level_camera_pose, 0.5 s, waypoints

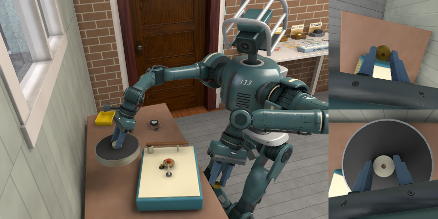R -232 617 829, -42 88 -24, -49 1 87, 39. L 130 586 566, -33 89 -30, -90 -39 -17, 27. Base. Camera 818, -3 50 87, 100 6 0
R442654457458588476451501587039 L533647391467589470410461483027 B500500500

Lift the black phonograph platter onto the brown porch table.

R432677461461587469440501580001 L533646391467589470410460483000
